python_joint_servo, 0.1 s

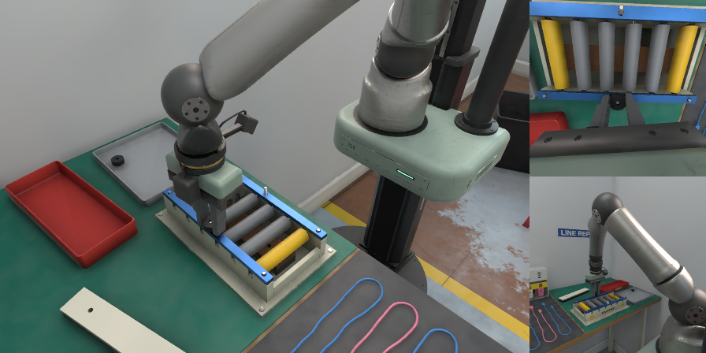R joints -37 41 -50 103 38 55 142, 550 5 76, 0 0 -100, -14 99 0, 24. Torso joints 461. Base. Camera 786 392 539, -52 -57 -64, -73 68 -1
arm.servo_j([-0.651, 0.709, -0.878, 1.806, 0.665, 0.953, 2.487])
arm.gripper.move(0.024)
torso.move(0.461)
base.move(0.000, 0.000, 0.000)

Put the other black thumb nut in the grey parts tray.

arm.servo_j([-0.583, 0.663, -0.771, 1.806, 0.572, 0.914, 2.104])
arm.gripper.move(0.000)
